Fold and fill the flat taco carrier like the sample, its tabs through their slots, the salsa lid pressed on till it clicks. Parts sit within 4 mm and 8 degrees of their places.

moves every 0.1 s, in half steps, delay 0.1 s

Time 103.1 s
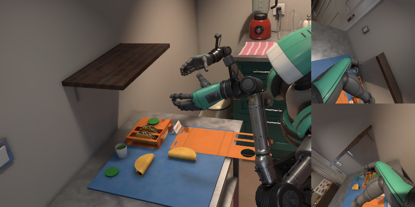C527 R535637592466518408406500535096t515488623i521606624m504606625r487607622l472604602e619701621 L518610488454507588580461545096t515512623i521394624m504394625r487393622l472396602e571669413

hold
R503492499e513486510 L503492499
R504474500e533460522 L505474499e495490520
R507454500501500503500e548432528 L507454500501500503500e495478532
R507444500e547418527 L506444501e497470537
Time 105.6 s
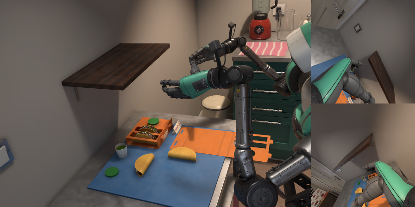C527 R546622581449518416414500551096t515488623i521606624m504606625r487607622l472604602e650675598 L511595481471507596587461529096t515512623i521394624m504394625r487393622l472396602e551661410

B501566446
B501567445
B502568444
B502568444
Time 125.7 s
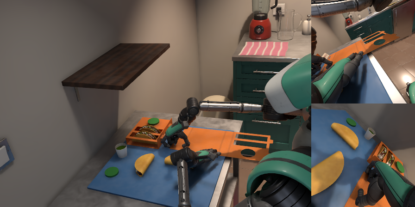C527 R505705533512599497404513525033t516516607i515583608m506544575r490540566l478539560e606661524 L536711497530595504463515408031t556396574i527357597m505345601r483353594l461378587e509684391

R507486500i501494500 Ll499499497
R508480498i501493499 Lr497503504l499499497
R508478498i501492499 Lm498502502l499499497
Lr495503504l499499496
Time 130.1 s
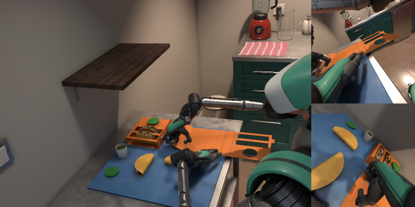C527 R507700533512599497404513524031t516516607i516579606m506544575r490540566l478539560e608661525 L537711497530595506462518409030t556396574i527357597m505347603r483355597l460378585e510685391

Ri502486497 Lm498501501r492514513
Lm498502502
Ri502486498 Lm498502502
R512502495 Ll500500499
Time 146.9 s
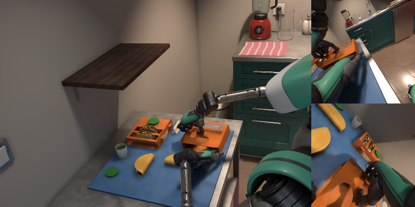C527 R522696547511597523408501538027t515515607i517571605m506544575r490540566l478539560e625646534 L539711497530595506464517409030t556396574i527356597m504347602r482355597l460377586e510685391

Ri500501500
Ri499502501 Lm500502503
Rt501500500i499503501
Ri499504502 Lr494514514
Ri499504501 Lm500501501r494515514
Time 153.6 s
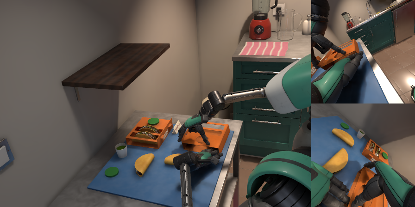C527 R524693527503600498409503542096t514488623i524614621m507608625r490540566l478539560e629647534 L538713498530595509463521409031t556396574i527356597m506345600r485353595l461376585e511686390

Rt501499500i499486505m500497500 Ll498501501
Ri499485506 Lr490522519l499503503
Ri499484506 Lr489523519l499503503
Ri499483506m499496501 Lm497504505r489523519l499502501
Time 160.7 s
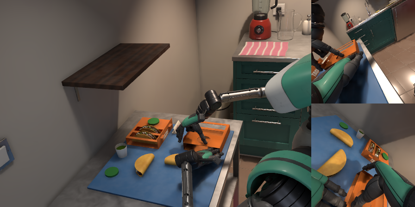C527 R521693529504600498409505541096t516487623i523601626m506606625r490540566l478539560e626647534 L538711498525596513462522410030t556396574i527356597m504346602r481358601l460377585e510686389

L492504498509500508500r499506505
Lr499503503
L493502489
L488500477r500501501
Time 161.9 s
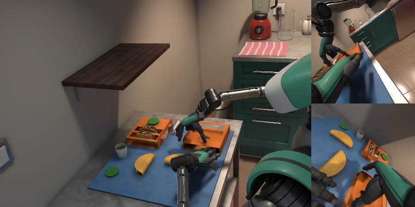C527 R521689529504600498409505541096t515489623i523601626m506606625r490540566l478539560e626645534 L532700487520596519460526412030t556396574i527356597m504346602r482355598l460377585e505681377

R500448500 L499410497
R500454500 L503426499
R500470500 L502452501
R500486500
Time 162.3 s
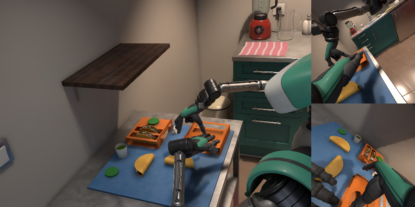C527 R521679529504600498409505541096t515487623i523601626m506606625r490540566l478539560e625642535 L532684487520596519460526412030t556396574i527356597m504346602r482355598l460377585e501676381

hold
hold
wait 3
R503500499
hold
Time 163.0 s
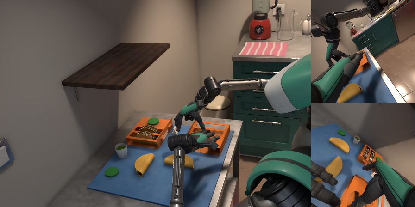C527 R521679529504600498409505541096t515487623i523601626m506606625r490540566l478539560e625642535 L531682487520596519460526412030t556396574i527356597m504346602r482355598l460377585e501676381

R503498499
hold
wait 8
B500499500
B503493503
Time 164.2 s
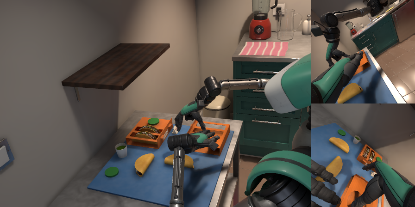C527 R521678529504600498409505541096t515487623i523602626m506606625r490540566l478539560e625642535 L531683487520596519460526412030t556396574i527356597m504346602r482355598l460377585e501676381

B507482507
L502500504500500500500 B513468513
B517456518
R504504509 B521447522
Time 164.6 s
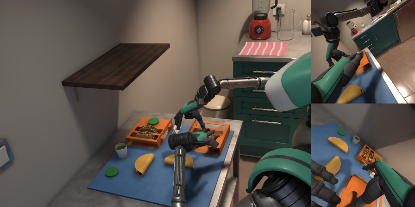C527 R521678532505600499408505540096t515487623i523602626m506606625r490540566l478539560e625641541 L532682491520596520462526411030t556396574i527356597m504346602r482355598l460377585e504676385

B524441524
B525438525
L498500499 B525439525
B523444524
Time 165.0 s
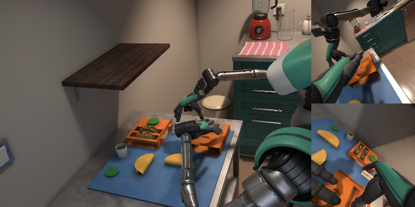C527 R522679553504600498406505533096t515487623i523602626m506606625r490540566l478539560e625642572 L536683512518596521469526409030t556396574i527356597m504346602r482355598l460377585e517676406

B521451521
B516460517
B511472512
B505486506
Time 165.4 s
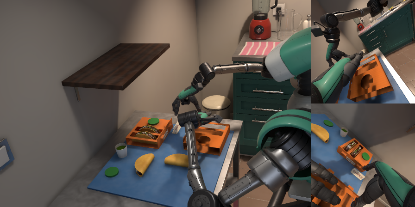C527 R521679567504600498404505528096t515487623i523602626m506606625r490540566l478539560e623642587 L537683527517596521473525407030t556396574i527356597m504346602r482355598l460377585e522676417

hold
hold
hold
hold
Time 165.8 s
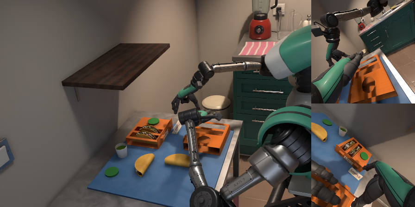C527 R521678568505600499404505527096t515487623i523602626m506606625r490540566l478539560e622642591 L537682528517596522474526407030t556396574i527356597m504346602r482355598l460377585e524676420

hold
hold
hold
hold
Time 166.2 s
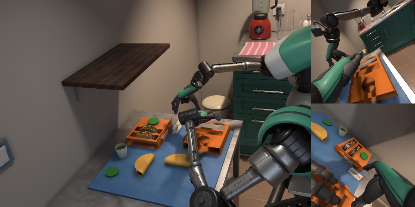C527 R521679569505600498404505527096t515487623i523602625m506606625r490540566l478539560e622642591 L537683529517596522474526407030t556396574i527356597m504346602r482355598l460377585e524676420

hold
hold
hold
hold
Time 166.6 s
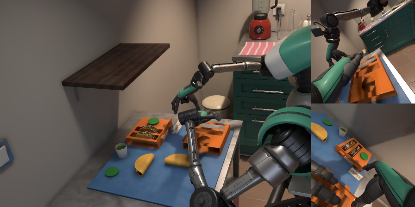C527 R521679569505600499404505527096t515487623i523602625m506606625r490540566l478539560e622642591 L537683529517596522474526407030t556396574i527356597m504346602r482355598l460377585e524676420

hold
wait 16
Lt509506503i500504504m501502502r500501501
Lt522529519i499515515m501512511r501520515l500506506
Lt516559537i498526521m502525518r504570519l505536519
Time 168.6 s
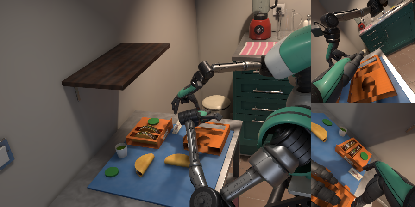C527 R521679569505600499404505527096t515487623i523603625m506606625r490540566l478539560e622642591 L537683529517596522474526407032t561400576i527359600m504348603r482357599l460377585e524676420

Lt483582545i498526518m502536518r507597486l514573505
Lt445584531i498522512m501530512r506575451l517572470
Lt450557512i499513506m500520505r504531456l508542457
Lt469530499m500510502l506510474
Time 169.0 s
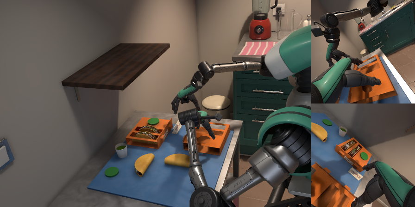C527 R521679569505600499404505527096t515487623i523603625m506606625r490540566l478539560e622642591 L537683529517596522474526407095t530501626i524392623m506389625r490460574l476461570e524676420

Lt488512497r500501494l503500493
Lt494505498r500500495l502499496
Lt495502499
R506496494498496503500t500511502i500496500m500494500 L492502493500500504500t496490501i500509501m500505500
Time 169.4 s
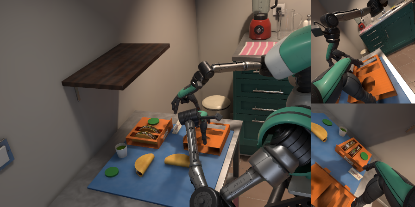C527 R521679569505600499404505527096t515487623i523603625m506606625r490540566l478539560e622642591 L537683529517596522474526407096t518512623i524394624m506394625r490460567l479461561e524676420

R517488480496484511500t500517502i500491500m500489500 L478504478499502513500t498489502m500511500
R525480469493474517500t500516501i501491499m500487500 L464508463498502522500i500507501m500511500
R531474463491470520500t500512500m500488500 L454510452499502530500i500504500m500505500
R532474461490470522500t500505500i500493499m500488500 L446514445498504531500t500497500i500502500m500499500
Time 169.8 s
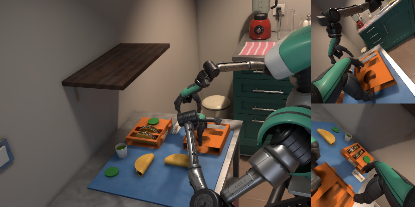C527 R524676564497600495401498515073t515504625i524592626m506594625r490540566l478539560e628642592 L532684524507597521471522407083t515502625i524404625m506405625r490460566l479461560e524675416

R532474461490470522500t500505500i500494500m500495500 L443514443497504533500t500492501i500504501m500501500r500499498l500500499
R531476463488468521500i500494500m500495500 L444514446497504533500t500499500i500501500r500499500l500501500
R530478462488468521500t500502500i500498500m500499500 L445514447499504534500t500502500
R530478462488468521500t501509499i500495500m500495499r500501499l501500499 L451514453499502530500i500499499r500500501
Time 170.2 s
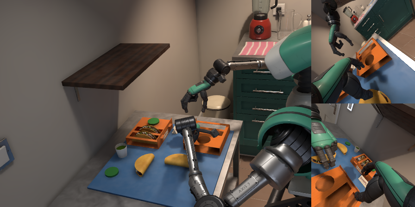C527 R531670555483597484402481491059t515510624i524585625m506584625r490540566l478539560e641644594 L518687511482596520464512408078t515499625i524407626m506406625r490459566l479461560e525669401

R530476462490468522500t500501500i500499500m500499500r500500501l501500500 L461510461498502522500i500499500
R530476464490468522500t500508500i500494500m500495500r500500499l501500499 L474506473498502515500
R530476464488468521500t500497500i500499500m500500501r500500501l500499500
R530478464488470521500
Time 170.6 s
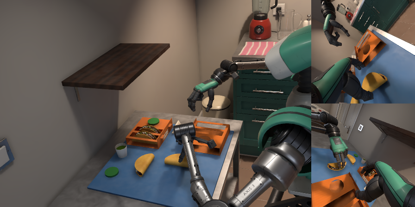C527 R536666548474593474409467475050t515516624i524581625m506581625r490540565l479539559e648645594 L512689505471594519462507408080t515500625i524406625m506406625r490460566l479461560e526666395

R530478462488470521500t500495500i500502500l500500501 L500500500
R530478462490468522500 L500500500
R530478462490468522500
R527478462490468522500e514512496
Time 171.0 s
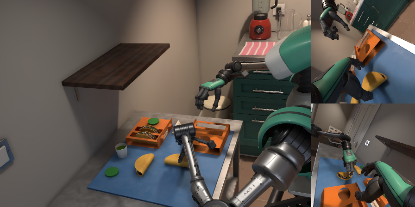C527 R543660539467585459424450458056t515512624i524582625m506582626r490540566l479539560e655647593 L512689505471594519462507408080t515500625i524406626m506406625r490460566l479461560e527666395

R527478462490468522500e506512497
R527478462490468522500
R527478462491468520500
R526478464489470519500
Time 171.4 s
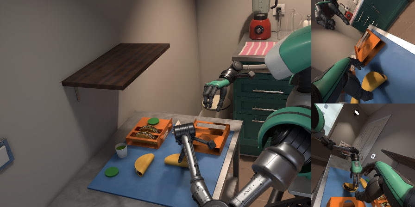C527 R548656531466576445443437447056t515512624i524582625m506582626r490540566l479539560e656651592 L512689505471594519462507408080t515500625i524406626m506406625r490460566l479461560e526666395

R523480469490474517500
R518486478493480512500
R509494489496490507500
hold
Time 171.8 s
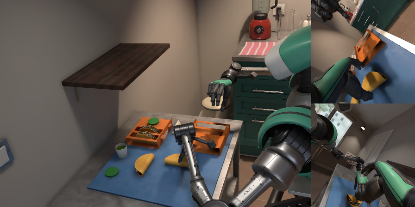C527 R552652526467570437457429444056t515512624i524582625m506582626r490540566l479539560e655654591 L512689505471594519462507408080t515500625i524406626m506406625r490460566l479461560e526666395

R500500500500500500500
hold
R498500499 L500502500i500502500m500502500
R478512498 L502522501t500497500i500504500m500505500
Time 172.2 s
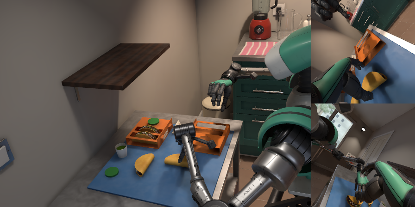C527 R552653526467570437457429444056t515512624i524582625m506582626r490540566l479539560e655655591 L512689505471594519462507408079t515500625i524406626m506406625r490460566l479461560e526666395

R456526500 L504544500i500504500
R446532501 L503556499i500504500m500505500
R452528499 L500552500t500497500i500504500m500505500
R470516499 L500534500i500504500m500505500
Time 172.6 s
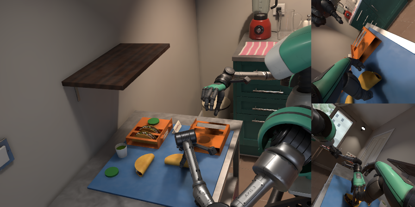C527 R543658526467570436457429444056t515512624i524582625m506582626r490540566l479539560e645660590 L512699506471594519462507408070t515497625i524412626m506413625r490460566l479461560e529669394

Li500504500m500505500
R500500500 Lt500497500i500505500m500505500
Li500505500m500505500
Li500505500m500505500
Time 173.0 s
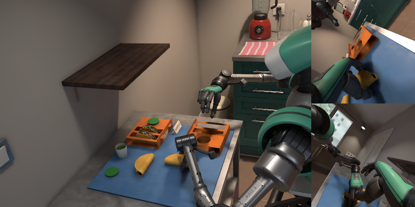C527 R541659526467570437457429444056t515512624i524582625m506582626r490540566l479539560e644660590 L513700506471594519462507408061t515494625i524418625m506419626r490460566l479461560e529669394

Lt500497500i500505500m500505500
Li500505500m500505500
Lt500497500i500505500m500505500
Lt500501500i500505500m500500499
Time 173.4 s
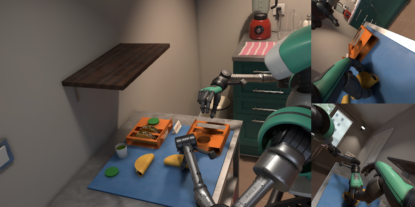C527 R541659526467570437457429444056t515512624i524582625m506582626r490540566l479539560e644660590 L512700506471594519462507408054t515492625i524423626m506423626r490460566l479461560e529669394

Li500505500
Li500505500
Li500506500
Li500506500
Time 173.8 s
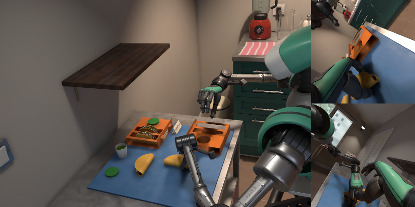C527 R541659526467570437457429444056t515512624i524582625m506582626r490540566l479539560e644660590 L512700506471594519462507408052t515493625i524429626m506423625r490460566l479461560e529669394

Lt500496499i500501499m500501500
Lt500491500i499502499m500503500r500500497l500499498
Lt500489500l501500497
Lt500490500i499506499m500505500r500500497l501499497
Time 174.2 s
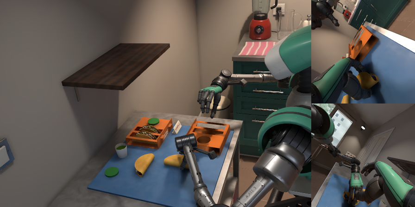C527 R541659526467570437457429444056t515512624i524582625m506582626r490540566l479539560e644660590 L512700506471594519462507408050t515491625i524430625m506424625r490460565l479461559e529669394

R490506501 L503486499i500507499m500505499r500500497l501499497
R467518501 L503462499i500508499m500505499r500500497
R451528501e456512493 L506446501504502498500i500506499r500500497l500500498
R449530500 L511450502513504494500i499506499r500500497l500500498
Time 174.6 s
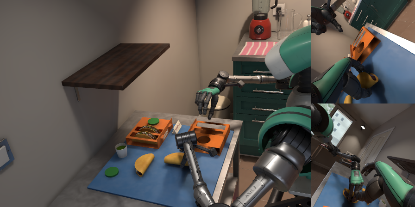C527 R537661526467570437457429444056t515512624i524582625m506582626r490540566l479539560e642662590 L513696506471594520462507408048t515491625i524431626m506425625r490460561l479460555e528668394

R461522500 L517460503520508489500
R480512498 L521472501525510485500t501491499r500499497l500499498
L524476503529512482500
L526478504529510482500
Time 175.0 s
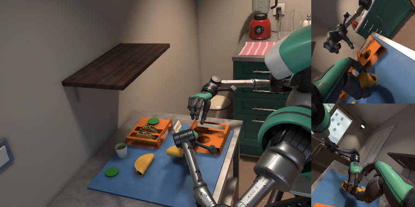C527 R530665526467570437457429444056t515512624i524582625m506582626r490540566l479539560e634664588 L517688507483591537457527414048t516491624i524431626m506426625r490459557l479459552e531666389

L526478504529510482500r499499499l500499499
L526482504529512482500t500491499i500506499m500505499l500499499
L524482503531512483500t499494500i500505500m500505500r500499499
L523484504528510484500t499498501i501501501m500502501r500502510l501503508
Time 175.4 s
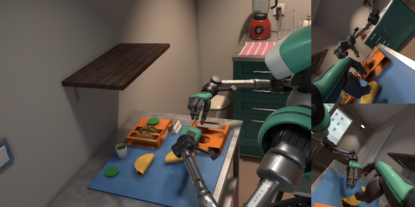C527 R530665526467570437457429444056t515512624i524582625m506582626r490540566l479539560e634664588 L522684508495584554456546423030t516480624i523439624m506431624r490458556l478458551e534668386

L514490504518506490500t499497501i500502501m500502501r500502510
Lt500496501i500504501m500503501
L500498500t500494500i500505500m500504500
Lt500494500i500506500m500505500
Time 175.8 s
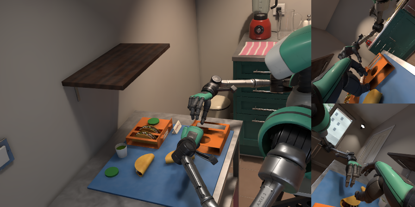C527 R530665526467570437457429444056t515512624i524582625m506582626r490540566l479539560e634664588 L525682509502578563456557430021t515475625i524443626m506435625r490460566l479461559e537672386

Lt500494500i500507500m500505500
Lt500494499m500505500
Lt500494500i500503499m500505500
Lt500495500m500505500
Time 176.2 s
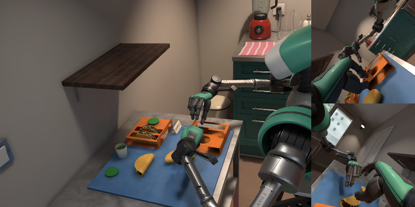C527 R530665526467570437457429444056t515512624i524582625m506582626r490540566l479539560e634664588 L525682509502578563456557430007t515467624i524450626m506442625r490460566l479461559e537672386

Lt500496500m500505500
R499498502501502498500 L499500502498498499500t499500500i500492500m500497500
R496494511501510491500 L488502505491494492500t499507500i501485501m500490500
R491490523499518481500 L476504509481488484500t500513500i500484501m500485500
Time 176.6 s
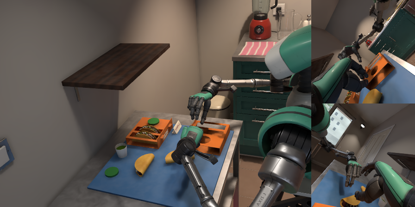C527 R530665526467571437456430444056t515512624i524582625m506582626r490540566l479539560e634664588 L525682509502579562457557429006t515465624i524446625m506443625r490460566l479461559e537672386

R487486530498522476500 L468506511474484478500t500516500i500482500m500483500
R485486533499524474500 L465506512472482477500t500518500i499482500m500483500
R485484533502526473500 L463506511472482477500t500518500i500481500m500483500
R487486534502526473500 L466508510472482477500t500518500i500482500m500483500
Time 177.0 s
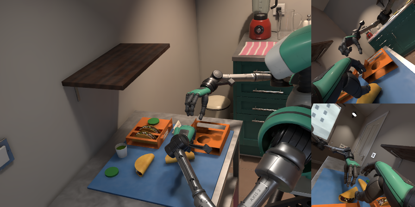C527 R528663532470576442436439453056t515512624i524582625m506582626r490540566l479539560e636658590 L518683511508587548473548416048t515485625i524422626m506421625r490460566l479461559e532670390

R485484533502526473500 L466508510472480477500t500513500i500487500m500487500
R484486535500526472500 L465508512474480478500
R485486533500526472500 L465508512474482478500
R485486533500526472500 L465508512472482477500
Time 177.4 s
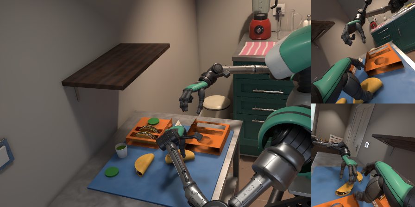C527 R525661539476582448418454465056t515512624i524582625m506582626r490540566l479539560e635649592 L512686512519593532492534406080t515500625i524406626m506406625r490460566l479461559e527669397

R485486533502526473500e492454505 L465508512472482477500i500500499
R485486533502526473500 L465508512474482478500
R485486533500526472500 L469508510474484480500
R485486533500526472500 L474506508480486483500
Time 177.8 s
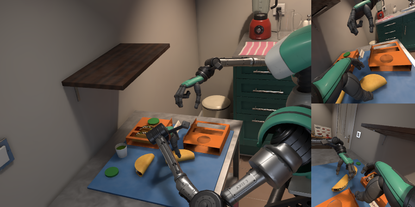C527 R521658547484587453405473483056t515512624i524582625m506582626r490540566l479539560e632639593 L504688514533593515509513401080t515501625i524406625m506406625r490460566l479461559e521667408

R485486533500526472500 L484504504487492490500
R485486533502526473500
R485486533502526473500
R483486532502526473500
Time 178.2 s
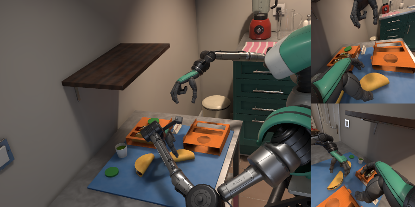C527 R519656553492589455401490498056t515512624i524582625m506582626r490540566l479539560e629634593 L502689515537592511513506401080t515501625i524406625m506406625r490460566l479461559e520666411

R483488532500526472500
R485488533500526472500
R485488533502526473500
R485486533502524473500
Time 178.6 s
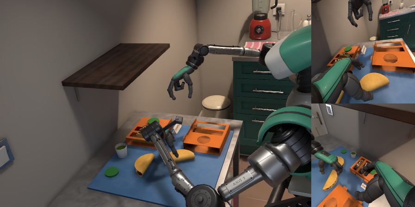C527 R515653561502590456403512519056t515512624i524582625m506582626r490540566l479539560e620627590 L502688515536593511513507401080t515501625i524406625m506406625r490460566l479461559e520666411

R486488529501520475500
R489492523501518479500
R495494513
hold
